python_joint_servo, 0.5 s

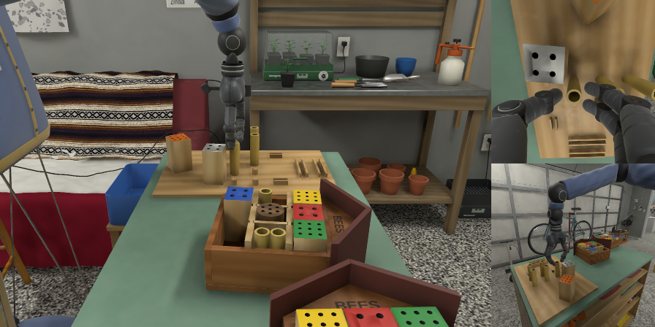R joints 112 8 -113 102 -67 17 99, 697 109 954, -1 0 -100, 12 99 0, 33, tips 0 -28 177, 15 27 178, -15 27 178. Torso joints 662. Base. Camera 719 -958 1319, 1 92 -38, 100 -1 0
arm.servo_j([1.954, 0.148, -1.973, 1.778, -1.162, 0.303, 1.732])
arm.gripper.move(0.033)
arm.move_thumb(0.000, -0.028, 0.177)
arm.move_index(0.015, 0.027, 0.178)
arm.move_middle(-0.015, 0.027, 0.178)
torso.move(0.662)
base.move(0.000, 0.000, 0.000)

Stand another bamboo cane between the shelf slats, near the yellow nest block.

arm.servo_j([1.955, 0.146, -1.986, 1.781, -1.146, 0.299, 1.737])
